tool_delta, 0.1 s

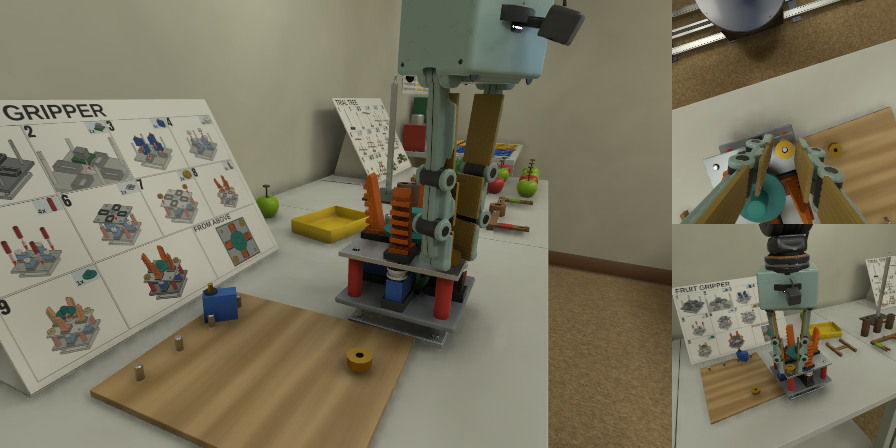R 125 146 398, 0 100 0, -79 0 -61, 33. Base. Camera 278, 1 31 95, 100 -2 0

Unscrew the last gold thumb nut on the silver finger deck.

R501501500501495525506 B500500500
